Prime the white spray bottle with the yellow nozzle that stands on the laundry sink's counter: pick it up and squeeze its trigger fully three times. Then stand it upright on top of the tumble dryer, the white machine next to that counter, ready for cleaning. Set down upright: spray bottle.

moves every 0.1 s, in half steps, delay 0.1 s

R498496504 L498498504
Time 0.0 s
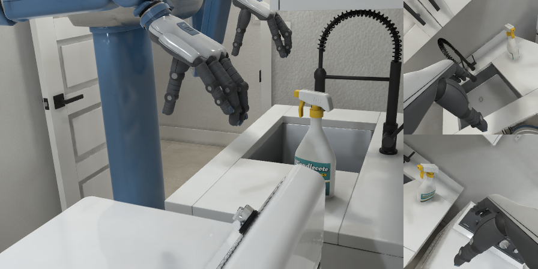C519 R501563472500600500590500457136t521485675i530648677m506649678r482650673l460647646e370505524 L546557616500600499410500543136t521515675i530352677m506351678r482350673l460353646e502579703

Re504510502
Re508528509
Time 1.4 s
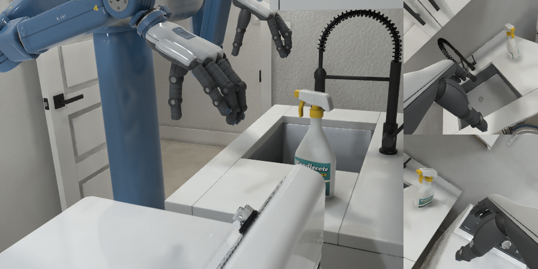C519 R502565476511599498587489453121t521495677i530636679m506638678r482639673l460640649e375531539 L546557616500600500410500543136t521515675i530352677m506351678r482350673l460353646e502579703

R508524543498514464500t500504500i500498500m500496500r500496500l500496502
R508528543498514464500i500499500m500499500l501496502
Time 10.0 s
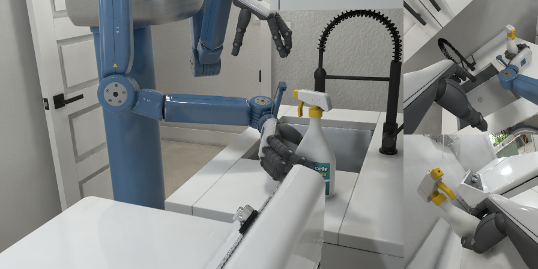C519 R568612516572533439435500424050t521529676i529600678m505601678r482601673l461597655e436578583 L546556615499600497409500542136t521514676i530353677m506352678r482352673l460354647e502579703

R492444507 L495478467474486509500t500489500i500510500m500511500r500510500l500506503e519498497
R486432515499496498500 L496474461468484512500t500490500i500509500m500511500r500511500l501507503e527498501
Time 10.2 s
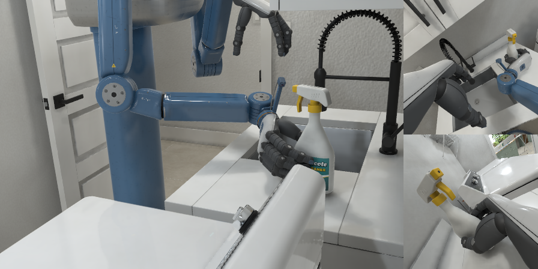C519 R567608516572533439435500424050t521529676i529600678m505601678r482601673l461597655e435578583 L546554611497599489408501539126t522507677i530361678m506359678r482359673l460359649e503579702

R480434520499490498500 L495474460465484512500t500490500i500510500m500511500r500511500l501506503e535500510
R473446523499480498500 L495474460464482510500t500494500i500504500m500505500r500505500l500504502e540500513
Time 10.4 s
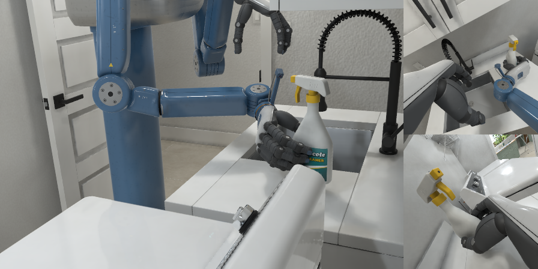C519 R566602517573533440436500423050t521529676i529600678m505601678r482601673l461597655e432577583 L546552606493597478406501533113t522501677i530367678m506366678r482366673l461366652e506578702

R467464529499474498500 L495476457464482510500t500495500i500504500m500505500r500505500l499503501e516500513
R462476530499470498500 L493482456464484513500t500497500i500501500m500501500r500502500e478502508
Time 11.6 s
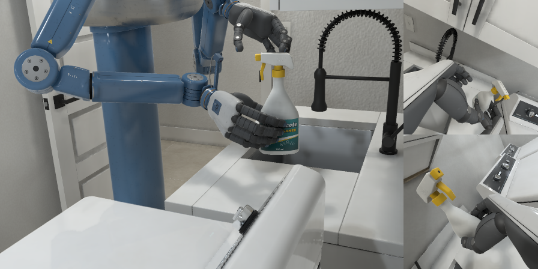C519 R548591537594533491491500400050t521529676i529600678m505601678r482601673l461597655e388554556 L542548574493554416401487500100t522494677i530373678m506373678r482372673l462374655e504580715

R476486524499476498500 L492518460468484509500
R482490518500484500500 L494514468472486508500
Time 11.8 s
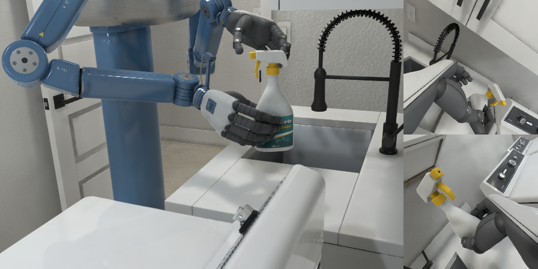C519 R545590540595532501501500400050t521529676i529600678m505601678r482601673l461597655e384547550 L542549568496544410402483496100t522494677i530373678m506373678r482372673l462374655e498580716

R488490513500488500500 L497508481481490506500
L498504494
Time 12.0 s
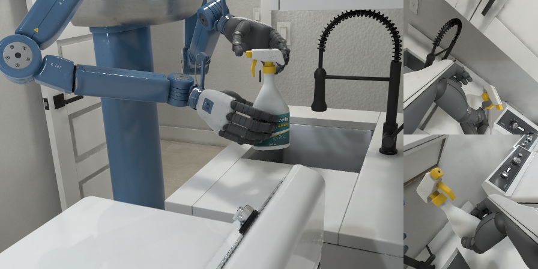C519 R543589541594533505506500400050t521529676i529600678m505601678r482601673l461597655e381543547 L541550564499536407402480494100t522494677i530373678m506373678r482372673l462374655e492579716

L498500501497498500500
hold
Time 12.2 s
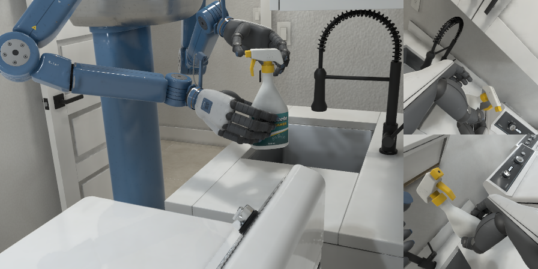C519 R543589542594533507508500400050t521529676i529600678m505601678r482601673l461597655e380542546 L541551564500534406402479493100t522494677i530373678m506373678r482372673l462374655e489579715

hold
R497494503
hold
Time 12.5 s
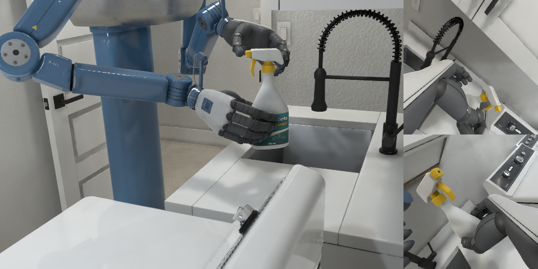C519 R543589542594532507508500400050t521529676i529600678m505601678r482601673l461597655e380542546 L541551564500534406402479493100t522494677i530373678m506373678r482372673l462374655e489579716

L497498505
L498496507
L498496507
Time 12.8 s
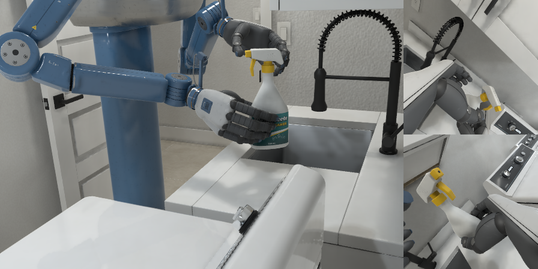C519 R543589542594532507508500400050t521529676i529600678m505601678r482601673l461597655e380542546 L541551564500534406402479493100t522494677i530373678m506373678r482372673l462374655e489579716

hold
hold
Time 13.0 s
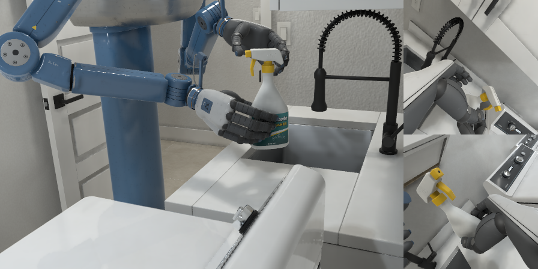C519 R543589542594532507508500400050t521529676i529600678m505601678r482601673l461597655e380542546 L541550564500534406402479493100t522494677i530373678m506373678r482372673l462374655e488579716

L494502487t500499500m500501500r500501500l499498500
L491508468t500495500i500503500m500505500r500505500l499502500e508500469
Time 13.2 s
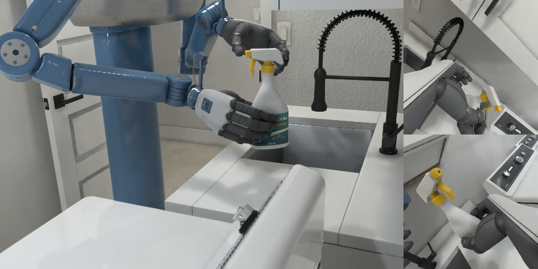C519 R543589542594532507508500400050t521529676i529600678m505601678r482601673l461597655e380542546 L541551564500534406402479493100t522494677i530373678m506373678r482372673l462374655e488579716

L490514448i500504500e540502458
L492520438502500499500t500495500i500504500m500505500r500505500e572502454
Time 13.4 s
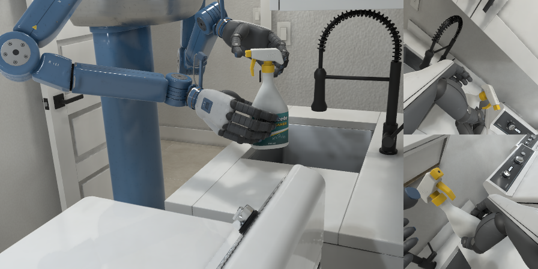C519 R543589542594532507508500400050t521529676i529600678m505601678r482601673l461597655e380542546 L540551561500533406402479493098t522493677i530374678m506374678r482373673l461374655e488579713

L493520437i500504500m500503500r500504500e580498452
L497518444t500497500i500501500m500501500e574494455
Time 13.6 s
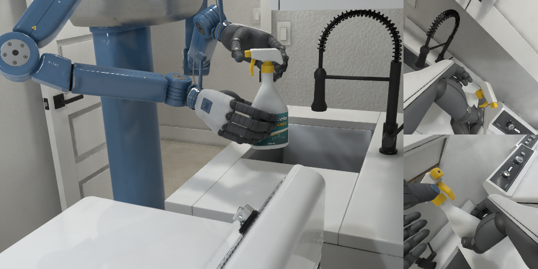C519 R543589542594532507508500400050t521529676i529600678m505601678r482601673l461597655e380542546 L539554554500534406402480492091t522489677i530377678m506378678r482377673l461376655e495579709

L499516456t500490500i500504500m500502500r500501500e570492461
L498512467t500499500i500502500m500501500e564492467
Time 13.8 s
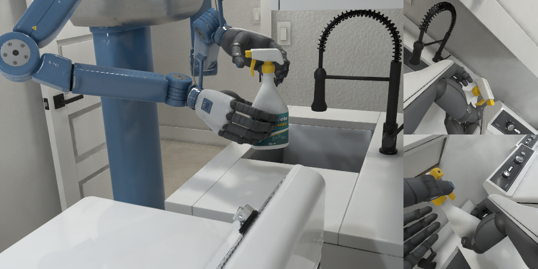C519 R543589542594533507508500400050t521529676i529600678m505601678r482601673l461597655e380542546 L539556548500534406402480492088t522488677i530378678m506379678r482379673l461376655e502579704

Rr501494498l499500500 L498506483e543494479
hold
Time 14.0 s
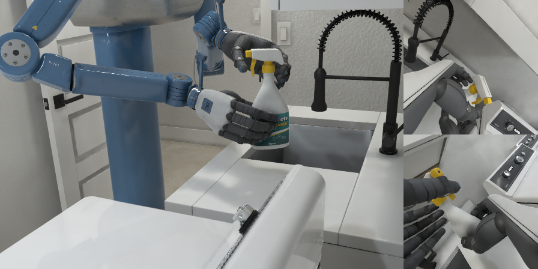C519 R543589542594533507508500400050t521529676i529600678m505601678r482601673l461597655e380542546 L539558544501534406402480492081t522482677i530380678m506380678r482379673l461376655e508578701

hold
L498496504
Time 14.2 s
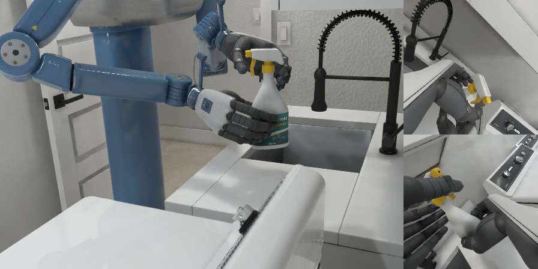C519 R543589542594532507508500400050t521529676i529600678m505601678r482601673l460597655e380542546 L539558543500534406402480492085t522486677i530380678m506380678r482379672l461376655e510578701

Rr501495499l501500500 Lt500501500
hold
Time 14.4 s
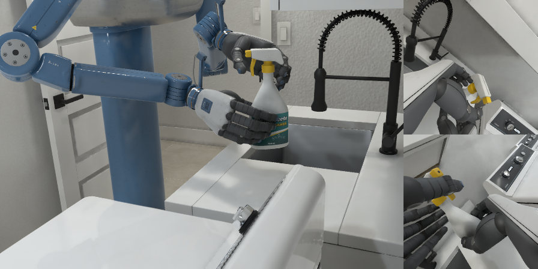C519 R543589542594532507508500400050t521529676i529600678m505601678r482601673l460597655e380542546 L539558543500534406402480493085t522486677i530380678m506380678r482379672l461376655e511578701

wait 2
L500496503
hold
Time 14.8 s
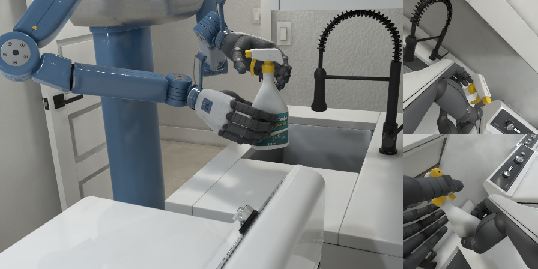C519 R543589542594532507508500400050t521529676i529600678m505601678r483601673l461597655e380542546 L539558543500534406402480493086t522487677i530380678m506380678r482379672l461376655e511578701

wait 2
Lt500496500i500503500m500504500r500504500l500503500
Lt500493500i500506500m500507500r500507500l500506500
Lt500490500i500509500m500510500r500510500l500509500
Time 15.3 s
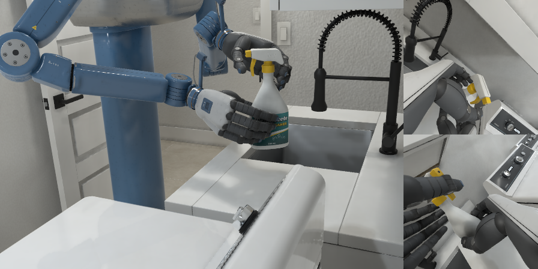C519 R543589542594532507508500400050t521529676i529600678m505601678r483601673l461597655e380542546 L539558543500534406402480493085t522487677i530381678m506381678r482379673l461377655e511578700

L498498504t500489500i500511500m500511500r500499500l500510500
Lt500501500i500511500m500511500l500510500
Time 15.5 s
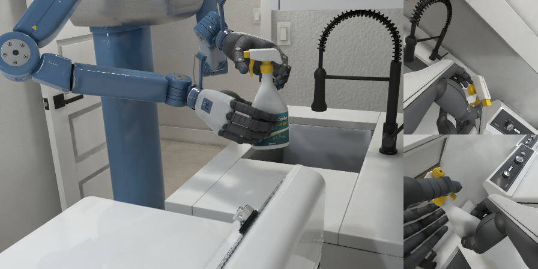C519 R543589542594532507508500400050t521529676i529600678m505601678r483601673l461597655e380542546 L539558543500534406402480493074t522481677i530386678m506387678r483384673l461383655e511578700

Li500511500m500511500l500511500
Li500511500m500500499l500511500
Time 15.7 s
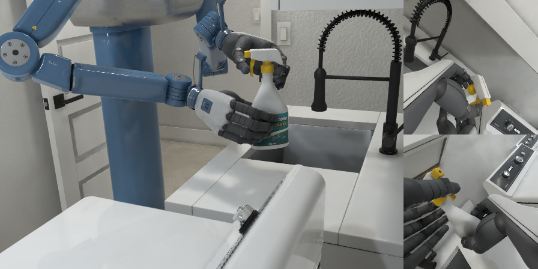C519 R543589542594532507508500400050t521529676i529600678m505601678r483601673l461597655e380542546 L539558543500534406402480493064t522478677i530393678m506392678r482382673l461389655e511578700

Lt500498500i500501500m500501499l500505500
Lt501485499i500502499m500502499r500501500
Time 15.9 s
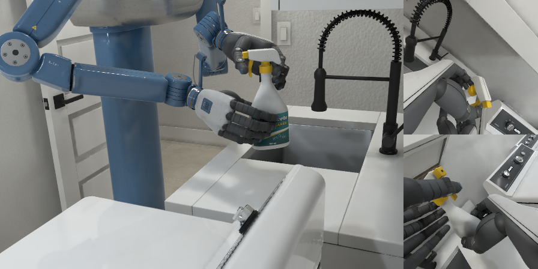C519 R543589542594532507508500400050t521529676i529600678m505601678r483601673l461597655e380542546 L539558543500534406402480493064t521483677i530400678m506395679r482381673l461396655e511578701

Lt502474497i500507498m500507499r500503500
Lt502469495i500514497m500510498r500504500
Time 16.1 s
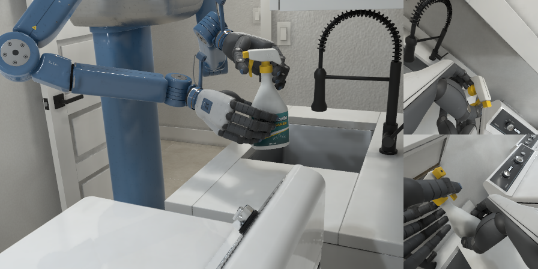C519 R543589542594532507508500400050t521529676i529600678m505601678r483601673l461597655e380542546 L539558543500534406402480493063t521480677i530399678m506393678r482381673l461398655e511578701

Lt502474495i500515496m500511497r500504500
Lt502475495i499519496m500516497r500505500l500503500
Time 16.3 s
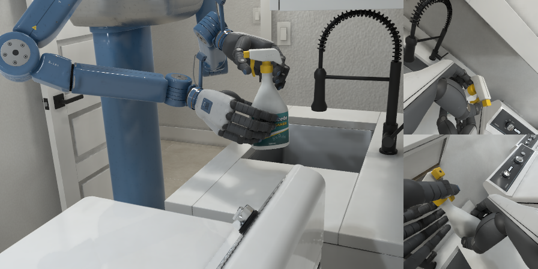C519 R543589542594532507508500400050t521529676i529600678m505601678r483601673l461597655e380542546 L539558543500534406402480493053t521471676i530400678m506394678r482383673l461398655e511578701

Lt503477495i499519496m500516497r500505500l500506500
Li499518496
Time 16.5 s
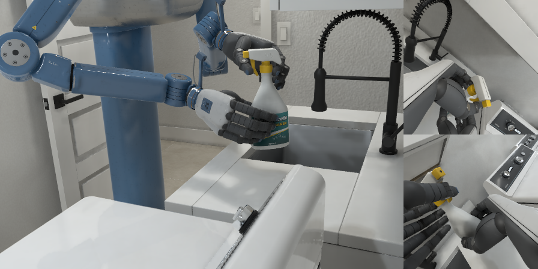C519 R543589542594532507508500400050t521529676i529600678m505601678r483601673l461597655e380542546 L539558543500534406402480492049t521469676i530402677m506396678r483384673l460398655e511578700

Lr500505499
hold
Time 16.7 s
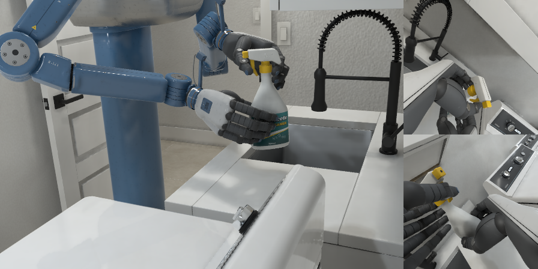C519 R543589542594532507508500400050t521529676i529600678m505601678r483601673l461597655e380542546 L540558543500535406402481492048t521470676i530404678m506397678r483386673l460403655e511578701

Lt502487498i500508498m500507498r500502500
Lt500499500i500499500m500499500r500499500l500499500
Lt500501500
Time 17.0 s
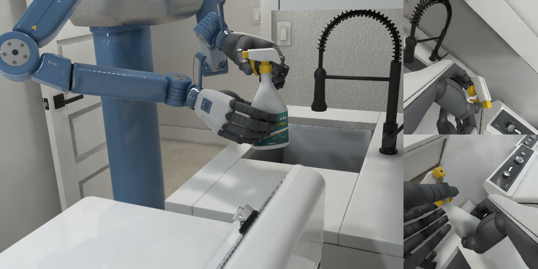C519 R543589542594532507508500400050t521529676i529600678m505601678r483601673l461597655e380541546 L540558543500535406402481493049t521471676i530404678m506398678r483386672l460404655e511578701

Lr500499500l500498500
Lt500495499i500502499m500501499r500499500l500498500
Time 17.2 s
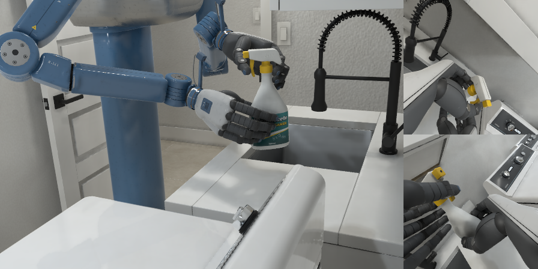C519 R543589542594532507508500400050t521529676i529600678m505601678r483601673l461597655e380542546 L539558543500534406402481493059t520477677i530400678m506394679r483384672l460403655e511578701

Lt500495499i500501499l500497500
Lt500497499i500498499m500498499r500495500l500494500
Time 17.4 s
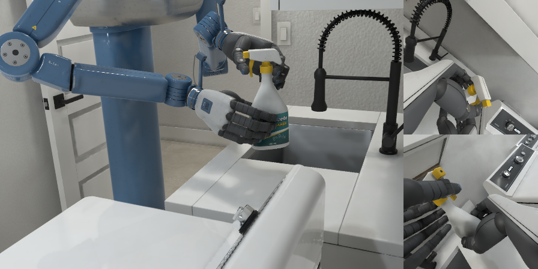C519 R543589542594532507508500400050t521529676i529600678m505601678r483601673l461597655e380542546 L539558543500534406402480493061t520479677i530399678m506393679r483384673l460402655e511578701

Lt501501500i500490500m500494500r500491500l500489500
Lt501502500i500487500m500493500r500489500l500486500
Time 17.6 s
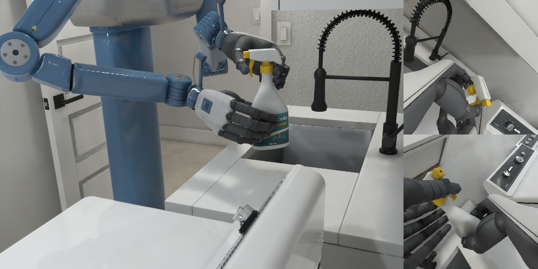C519 R543589542594532507508500400050t521529676i529600678m505601678r483601673l461597655e380542546 L539558543500534406402480493062t520478676i530398678m506392678r483382672l460400655e511578700

Lt501503500m500494500r500496500l501488500
Li500497500m500499500r500501500
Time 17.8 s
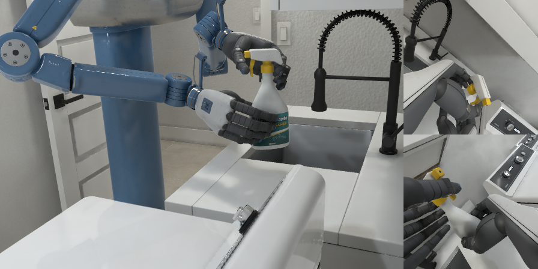C519 R543589542594532507508500400050t521529676i529600678m505601678r483601673l461597655e380542546 L539558543500534406402480493069t521479676i530390678m506388678r483375673l460391656e511578700

Lt500500501i500501500m500502500r500504500
Lt500499500r500504500
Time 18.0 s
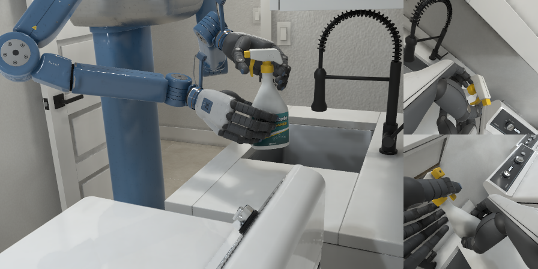C519 R543589542594532507508500400050t521529676i529600678m505601678r483601673l461597655e380542546 L539558543500534406402480493074t521481676i530386678m506386678r483375673l461384656e511578700

Rt505531492i500484496r499495499 Li500501500r500503500
Lt500499500r500503500
Lr500503500
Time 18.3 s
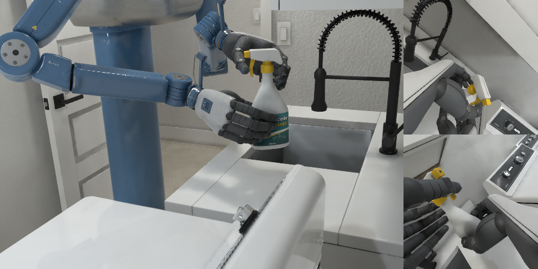C519 R543589542594532507508500400050t521529676i529600678m505601678r482601673l461597655e380542546 L539558543500534406402480493071t521479676i530387678m506387678r483378673l461384655e511578700

Lr500503500
Lt500497500i500503500m500504500l500501500
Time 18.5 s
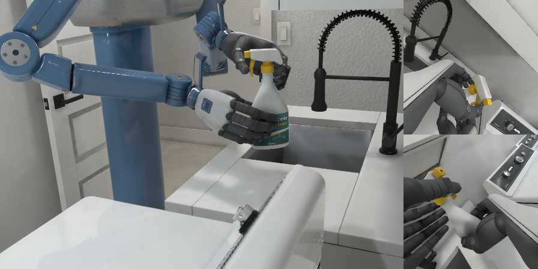C519 R543589542594532507508500400050t522530676i529601678m505601678r482601673l461597655e380542546 L539558543500534406402480493071t521479677i530387678m506388678r483380673l461384655e511578700

Lt500494500i500507500m500507500r500505500l500505500
Lt500491500i500510500m500510500r500508500l500508500
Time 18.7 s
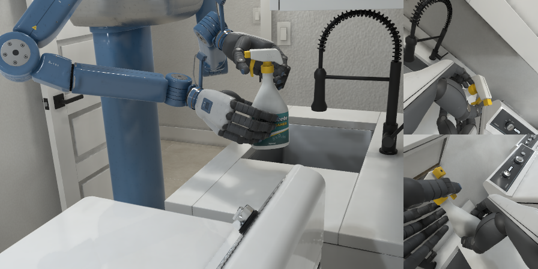C519 R543589542594532507508500400050t522530676i529601678m505601678r482601673l461597655e380542546 L539558543500534406402480493068t522478677i530389678m506390678r483381673l461385655e511578700

Rt503530493m501490497 Lt500501500i500511500m500500499r499511500l500510500
Li500511500m500499499r499499500l500510500
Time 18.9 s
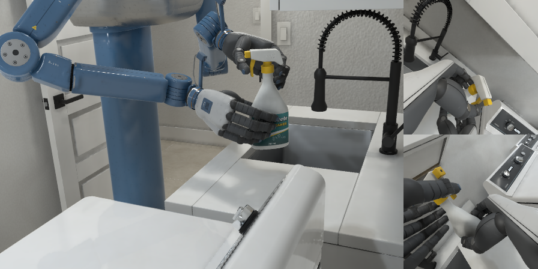C519 R543589542594533507508500400050t522530676i529601678m505601678r482601673l461597655e380542546 L539558543500534406402480493062t521477677i530396678m506392679r483384673l461390655e511578700

Lt500494499i500501500m500503499r499500500l500505500
Lt502479497i499503498m500506499r500501500
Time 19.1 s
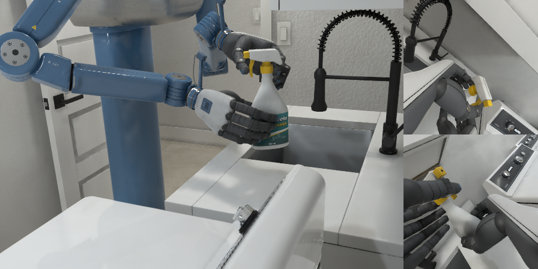C519 R543589542594532507508500400050t522530676i529601678m506601678r482601673l461597655e380541546 L539558543500534406402480493064t521480677i530400678m506391677r482385673l461397656e511578701

Lt503469495i499508498m500509499r500503500
Lt503468494i499514497m500510498
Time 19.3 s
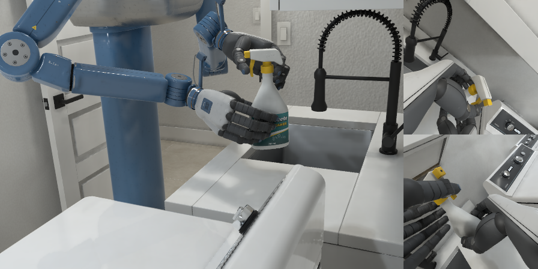C519 R543589542594532507508500400050t522530676i529601678m506601678r482601673l461597655e380542546 L539558543500534406402480493059t521475676i530397678m506393678r482383673l461397655e511578701

Li499517497m500513498r500506499l500501500
Lt503477494i499518496m500514497r500507499l500504500
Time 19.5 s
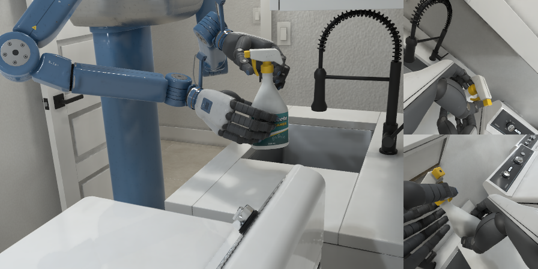C519 R543589542594533507507500400050t522530676i529600678m506601678r482600673l461597655e380542546 L539558543501535406402481492049t521467676i530399678m505394678r482384673l461397655e511578700

hold
Lr500506500
Rt502530492r501495499 Lt502487498i500508499m500506499r500502500l500499500
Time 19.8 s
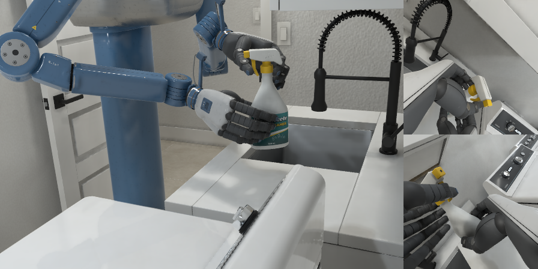C519 R543589542594533507507500400050t522530676i529600678m506601678r482600673l461597655e380542546 L540558543501535406402481492048t520468676i529401678m505396678r482386672l461401656e511578700

Lt500499500i500499500m500499500r500499500l500498500
Lt500499500l500497500
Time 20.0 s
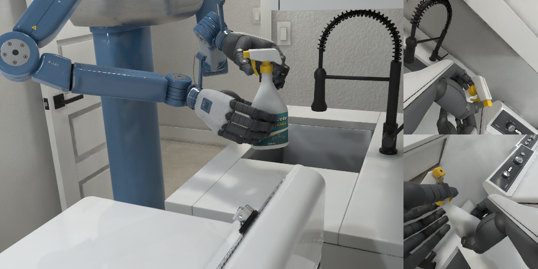C519 R543589542594533507507500400050t522530676i529600678m506601678r482600673l461597655e380542546 L540558543501535406402481492049t520469676i530401678m505396678r482386673l461400655e511578700

Lt500498500i500499500m500499500r500498500l500497500
Lt500495499i500501499r500499500
